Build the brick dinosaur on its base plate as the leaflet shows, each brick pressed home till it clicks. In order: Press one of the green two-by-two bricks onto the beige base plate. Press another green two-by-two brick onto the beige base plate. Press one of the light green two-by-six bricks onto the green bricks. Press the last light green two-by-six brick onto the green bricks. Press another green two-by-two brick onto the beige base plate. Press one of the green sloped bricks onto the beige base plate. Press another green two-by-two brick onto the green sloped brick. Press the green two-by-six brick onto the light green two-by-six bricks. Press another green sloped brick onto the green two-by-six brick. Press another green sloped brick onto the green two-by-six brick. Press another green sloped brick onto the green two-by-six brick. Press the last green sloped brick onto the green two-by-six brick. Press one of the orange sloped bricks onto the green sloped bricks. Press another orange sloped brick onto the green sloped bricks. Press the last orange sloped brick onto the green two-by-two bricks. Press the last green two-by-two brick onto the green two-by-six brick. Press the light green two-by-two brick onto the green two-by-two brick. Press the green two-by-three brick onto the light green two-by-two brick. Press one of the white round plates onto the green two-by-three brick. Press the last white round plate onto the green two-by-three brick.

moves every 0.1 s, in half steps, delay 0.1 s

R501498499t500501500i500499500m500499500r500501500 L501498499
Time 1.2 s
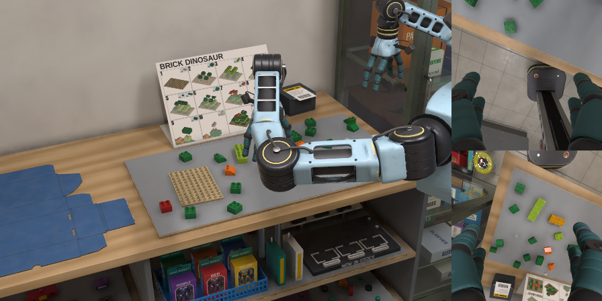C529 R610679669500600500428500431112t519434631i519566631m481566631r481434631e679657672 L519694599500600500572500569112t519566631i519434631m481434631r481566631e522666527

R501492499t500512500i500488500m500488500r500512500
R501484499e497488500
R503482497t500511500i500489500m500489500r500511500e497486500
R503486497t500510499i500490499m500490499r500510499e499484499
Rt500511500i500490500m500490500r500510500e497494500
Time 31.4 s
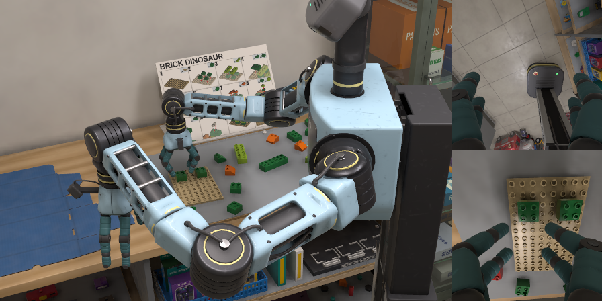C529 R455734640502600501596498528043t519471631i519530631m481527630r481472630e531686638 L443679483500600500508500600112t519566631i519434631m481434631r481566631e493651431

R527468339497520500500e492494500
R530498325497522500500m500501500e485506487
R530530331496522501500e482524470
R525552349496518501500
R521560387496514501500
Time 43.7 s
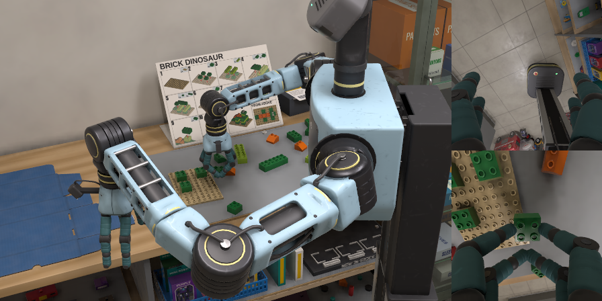C529 R482734632502600500599498515024t519481629i519521631m481505626r481495626e555665656 L444679483500600500508500600112t519566631i519434631m481434631r481566631e493651431

R459544504
hold
hold
R501502499501498501500
R501500499501498501500
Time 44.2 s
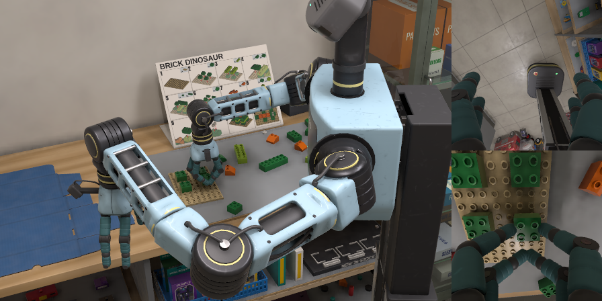C529 R475740633503600501596497529024t519481629i519521631m481505626r481495626e548676650 L443679483500600500508500600112t519566631i519434631m481434631r481566631e493651431

R501500499
hold
hold
R501504499
R501508499500500497500
R501510499
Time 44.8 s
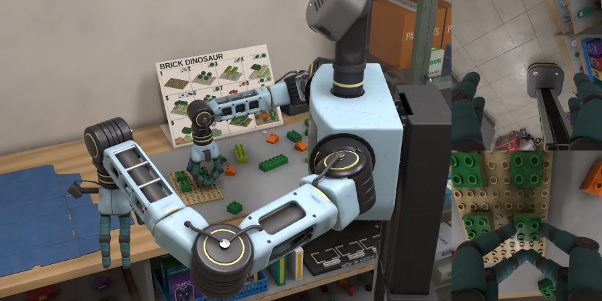C529 R475740633503600501595497530024t519481629i519521631m481505626r481495626e548677650 L443679483500600500508500600112t519566631i519434631m481434631r481566631e493651431

R501508499
R501508499
R501510499
R501514499
R501518499
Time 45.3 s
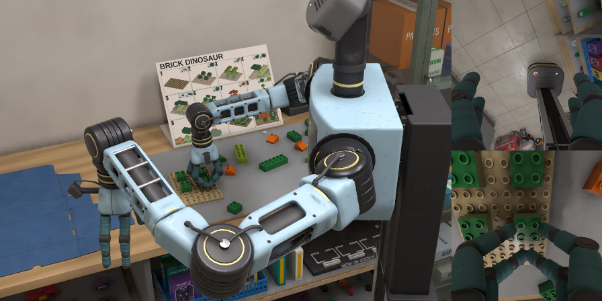C529 R475743633504600501595496530024t519481629i519521631m481505626r481495626e547678649 L443679483500600500508500600112t519566631i519434631m481434631r481566631e493651431

R503520500t500529485i500454468
R501522501
hold
hold
Rt500530484i500454469
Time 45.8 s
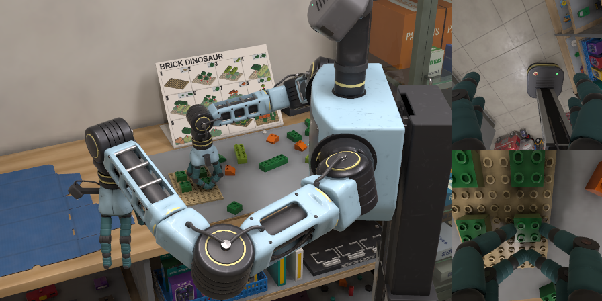C529 R475744633504600502595496530024t519481629i519521630m481505626r481495626e547678649 L444679482500600500508500600112t519566631i519434631m481434631r481566631e493651432

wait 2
R503510500499500499500t500516494i500473489m500483490r500517490
R503504500500500500500t500499500i500499500m500501500r500501500
R503502500t500498500i500502500m500502500r500498500
R503500500t500496500i500503500m500504500r500496500
R503496500t500491501i500507500m500514502r500485502
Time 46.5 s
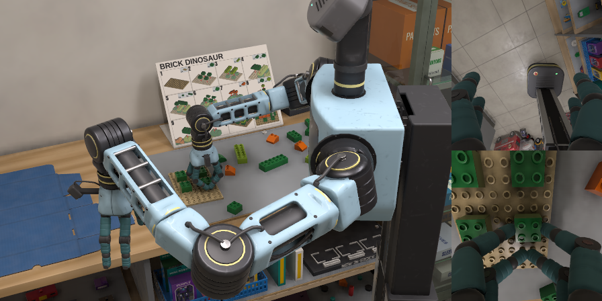C529 R475744633504600503595495530027t518480629i519523631m481506627r481494627e546679649 L443679483500600500508500600112t519566631i519434631m481434631r481566631e493651432

Rt500488502i500508500m500517503r500482503
R503486497t500493502i500506500m500517503r500483503
R503478497t500499501i500501500m500512502r500488502
R501464499
R504454501t500501500i500499500m500505501r500495501
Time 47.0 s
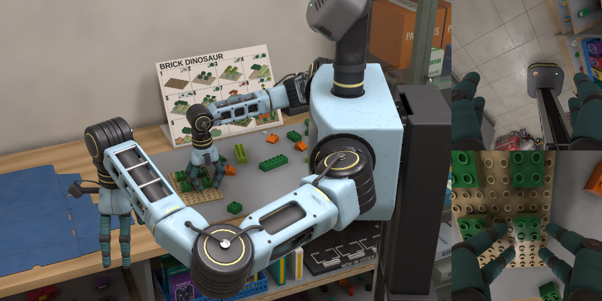C529 R475743633504600503595496530045t518469631i519531631m481525630r481475630e547678649 L443679483500600500508500600112t519566631i519434631m481434631r481566631e493651431

R514448511
R531450529t500499500
R560464556499502501500
R588478581m500501500r500499500
R598490583
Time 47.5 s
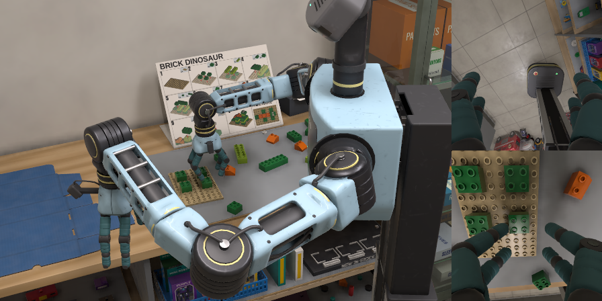C529 R478734637503600503596496529044t518470631i519530631m481529631r481471631e551670654 L443679483500600500508500600112t519566631i519434631m481434631r481566631e493651431

R598494574e498258516
R593494566
R601494569
R625492582499504501500
R648494588
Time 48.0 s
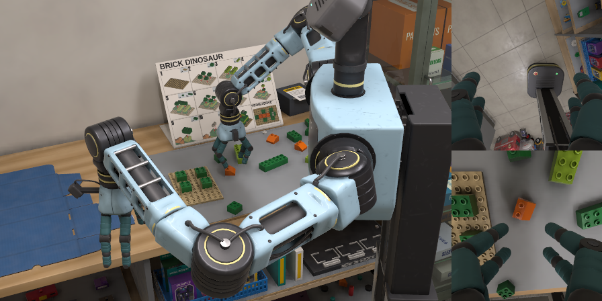C529 R497733651503600502595497530044t518470631i519530631m481530631r481470631e554629657 L443679483500600500508500600112t519566631i519434631m481434631r481566631e493651432

R665494585499506501500
R672496575
R675496561500504500500
R676498548500504500500
R681498535
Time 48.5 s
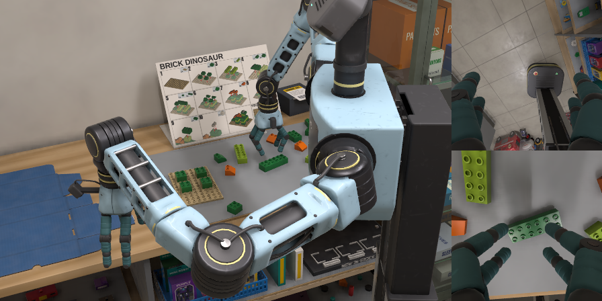C529 R527733667501600501596499527044t518470631i519530631m481530631r481470631e563612651 L444679483500600500508500600112t519566631i519434631m481434631r481566631e493651431

R684498524500502500500
R688498512500502500500
R691502497
R694508486500502500500
R688516475
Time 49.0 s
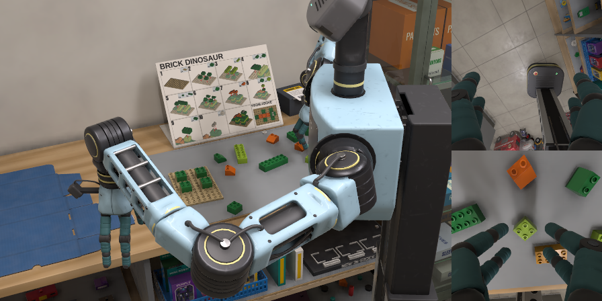C529 R559733673500600501597500526044t518470631i519530631m481530631r481470631e580609644 L443679483500600500508500600112t519566631i519434631m481434631r481566631e493651432

R677522466499502499500
R647522464499502499500
R605520470e550520471
R564514479e523512486
R531508489499500499500e504504499
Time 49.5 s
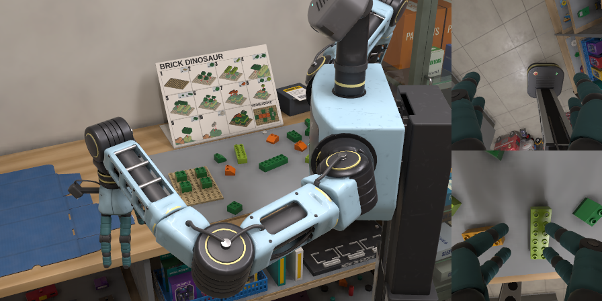C529 R592736669499600501597501524044t518470631i519530631m481530631r481470631e599613634 L444679483500600500508500600112t519566631i519434631m481434631r481566631e493651432

hold
hold
hold
hold
R504512501
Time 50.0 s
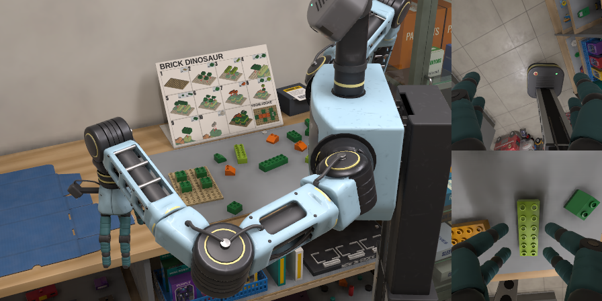C529 R598737667500600500597500524044t518470631i519530631m481530631r481470631e600613634 L443679483500600500508500600112t519566631i519434631m481434631r481566631e493651432

R506524503501500499500t500501500i500499500m500499500r500501500
R506536503t500505499i500492499m500491499r500509499
R503538500t500504500i500496500m500496500r500504500
R501530499t500510498i500485497m500485496r500515496
R501520499t500500501i500499500m500499500r500501500
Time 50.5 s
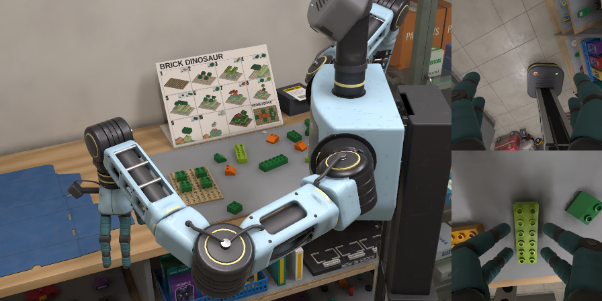C529 R599742668500600500597500524036t518473631i519526631m481525631r481475631e600617637 L443679483500600500508500600112t519566631i519434631m481434631r481566631e493651432

Rt500499501i500502501m500502501r500498501
Rm500506501r500495501
Ri500504501m500505501r500495501
Rt500506499i500495500m500495500r500505500
Rt500512500i500488500m500489500r500512500
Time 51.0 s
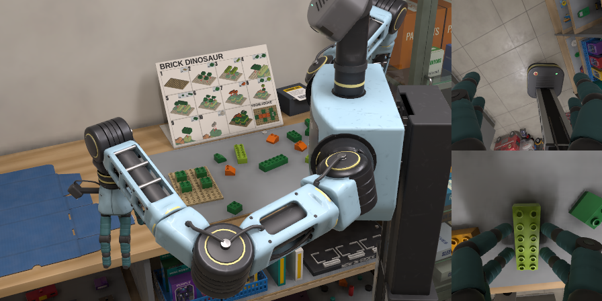C529 R598745668500600500597500524035t518474631i519525631m481525631r481475631e599619638 L443679483500600500508500600112t519566631i519434631m481434631r481566631e493651432

Rm500488500
Rt500505498i500491497m500492497r500508497
Rt500517491i500472486m500473487r500526487
Rt500528484i500457472m500458473r500540474
Rt500531483i500455469m500456470r500544470
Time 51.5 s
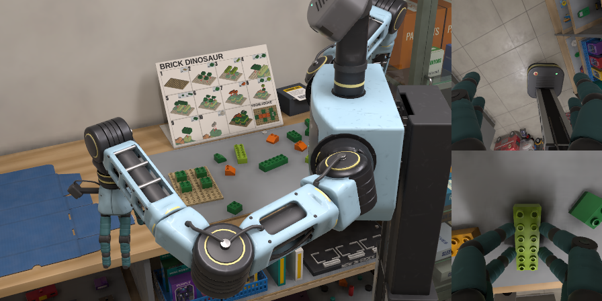C529 R598745668500600500597500524026t518479631i519522632m481522631r481479631e599619638 L443679483500600500508500600112t519566631i519434631m481434631r481566631e493651432

Rt500530484r500543471
hold
hold
R501488499
R496472501500502500500
R474448505500510500500
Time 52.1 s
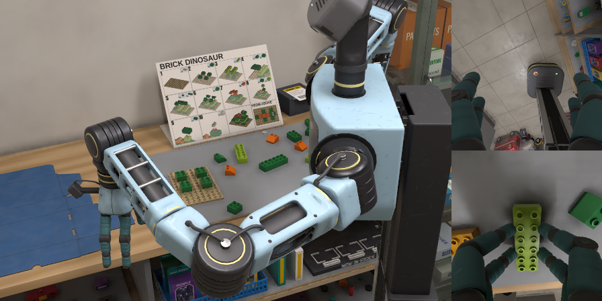C529 R598744668500600500597500524024t518480630i519521631m481521631r481480631e599619638 L443679483500600500508500600112t519566631i519434631m481434631r481566631e493651432

R445428512500518500500
R399412520500532500500
R358406524500542500500
R327410521500552500500
R312422514499556501500
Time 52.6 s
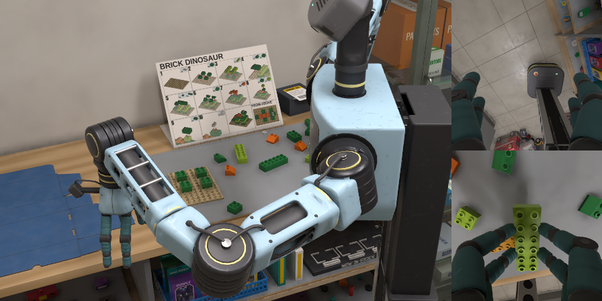C529 R582729672501600501600499507024t518480630i519521631m481521631r481480631e590607638 L444679483500600500508500600112t519566631i519434631m481434631r481566631e493651432

R305444504499558501500
R306464494499560501500
R309482483499560501500
R312494474499560501500
R314500464500560503500
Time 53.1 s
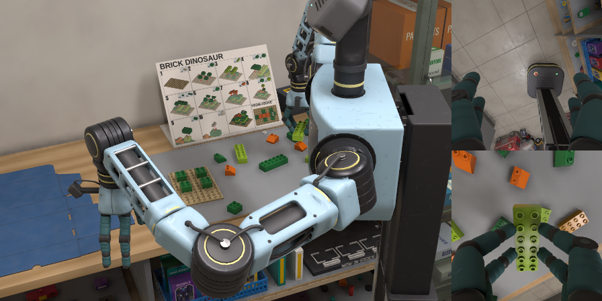C529 R545719672503600500595498468024t518480630i519521631m481521631r481480631e564597640 L443679483500600500508500600112t519566631i519434631m481434631r481566631e493651432

R315502455499562504500
R317502442499562504500e393512491
R321502432499562504500e410518491
R322502422500560503500e421524494
R327506415500560503500e422532495
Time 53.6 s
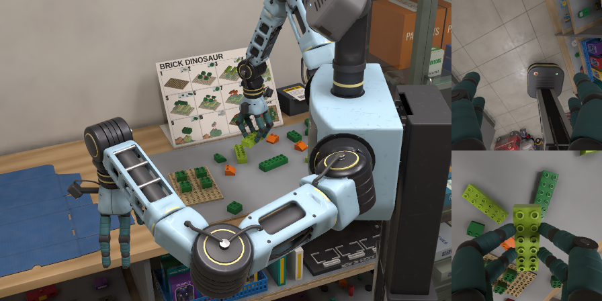C529 R509720663502600500574498433024t518480630i519521631m481521631r481480631e540598638 L443679483500600500508500600112t519566631i519434631m481434631r481566631e493651431

R328522405500560503500e417550501
R334542397499560504500e409568502
R347562395499556504500e408586503
R366572401499550504500e412596502
R402568423499538504500e433586504
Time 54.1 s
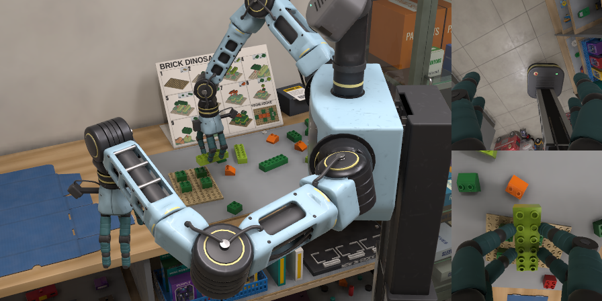C529 R477727644503600499543498410024t518480630i519521631m481521631r481480631e522608637 L443679483500600500508500600112t519566631i519434631m481434631r481566631e493651431

R440556447499526504500t500528485i500456469e456568504
R469534471e477544505
R489518486499508504500
hold
hold
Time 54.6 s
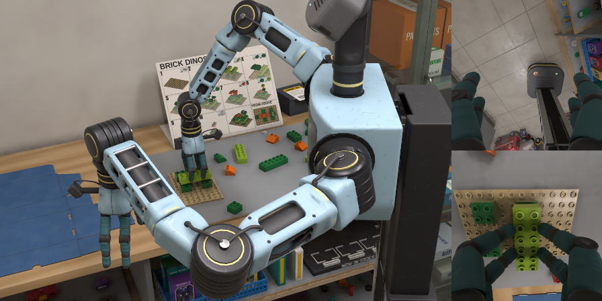C529 R466735635502600499530498405024t518480630i519521631m481521631r481480631e513620638 L443679483500600500508500600112t519566631i519434631m481434631r481566631e493651431

hold
hold
R504500501499500501500
R507504501497498503500e508510511
R507506501e510516516
R506506500e508518514
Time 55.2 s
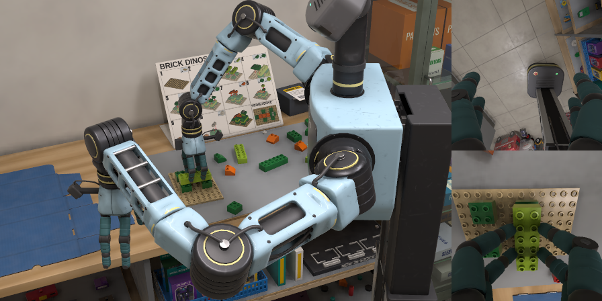C529 R466736635500600498530498405024t518480630i519521631m481521631r481480631e514621638 L443679483500600500508500600112t519566631i519434631m481434631r481566631e493651431

R503508500e503516509
R501510499e497514503
R501516499e492516500
R501522499
R501528501
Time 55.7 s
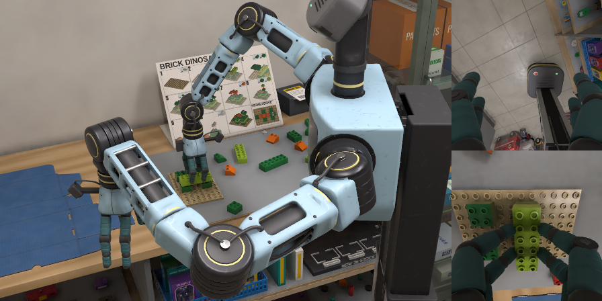C529 R467738635500600497530497405024t518480630i519520631m481520631r481480631e515623640 L444679483500600500508500600112t519566631i519434631m481434631r481566631e493651431

R501532501t500530485i500457471
hold
hold
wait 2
R501516501
R501502501
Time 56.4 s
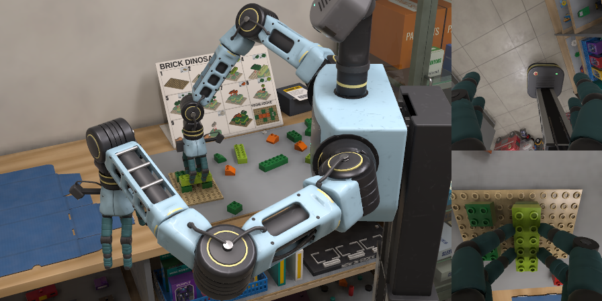C529 R467738635499600498530498405024t518480629i519520630m481520630r481480630e514624640 L444679482500600500508500600112t519566631i519434631m481434631r481566631e493651432

R501494501
R501490499
R501488499
hold
hold
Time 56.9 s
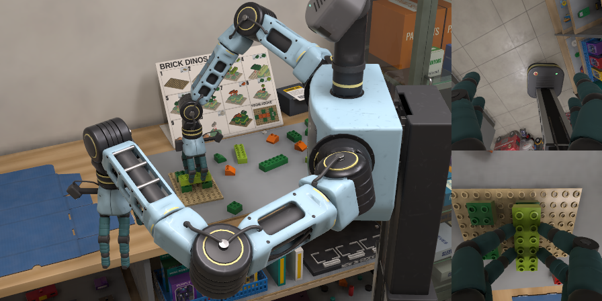C529 R466737635500600497530497405024t518480629i519520630m481520630r481480630e515622640 L443679483500600500508500600112t519566631i519434631m481434631r481566631e493651431

hold
hold
hold
R503500500
hold
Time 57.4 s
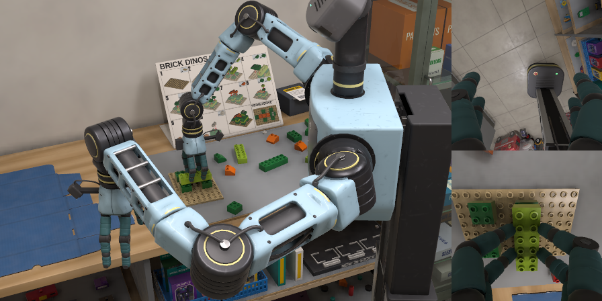C529 R467736635500600497530497405024t518480629i519520630m481520630r481480630e515622640 L443679483500600500508500600112t519566631i519434631m481434631r481566631e493651431

hold
hold
R503500500
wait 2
R503500497
R503502497503500500500e499506501
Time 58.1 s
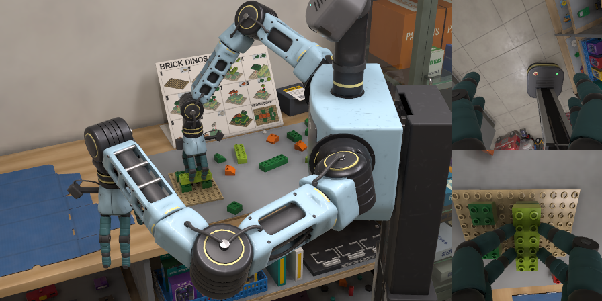C529 R467737636500600497530497405024t518480629i519520630m481520630r481480630e516622640 L443679483500600500508500600112t519566631i519434631m481434631r481566631e493651431

R503504497e499512504
R503506497e501514507
R501508499
R501510499
R501516499
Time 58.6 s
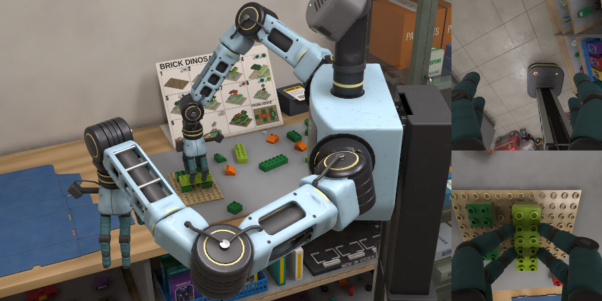C529 R467738635500600498530498405024t518480629i519520630m481520630r481480630e516623641 L443679483500600500508500600112t519566631i519434631m481434631r481566631e493651431

R503524500
R503528500
R501532501
hold
hold
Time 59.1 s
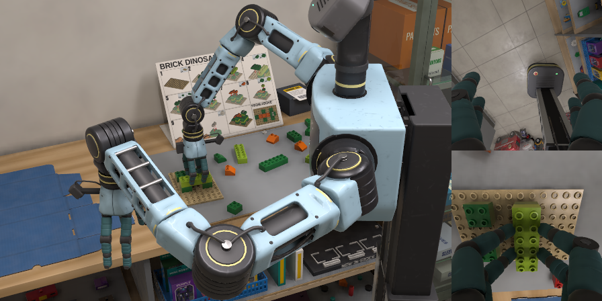C529 R467739635499600499530499405024t518480629i519520630m481520630r481480630e515625641 L444679482500600500508500600112t519566631i519434631m481434631r481566631e493651432

hold
hold
R503516500t500516494i500475489m500476489r500525489
R503508500500500500500t500499500i500499500m500499500r500499500
R503504500t500498500i500502500m500502500r500498500
R503500500t500496500i500504500m500504500r500496500
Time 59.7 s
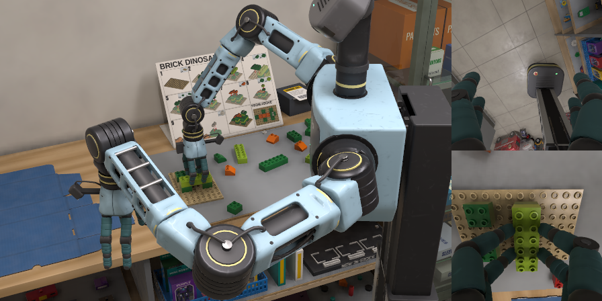C529 R467739635499600499530499405026t518479629i519521630m481521630r481479630e515625641 L444679482500600500508500600112t519566631i519434631m481434631r481566631e493651432

Rt500496500i500504500m500504500r500497500
R504490499t500497500r500497500
R504472499t500499500
R506448500t500499501i500503500m500503500r500497500
R507414507500494500500t500498501
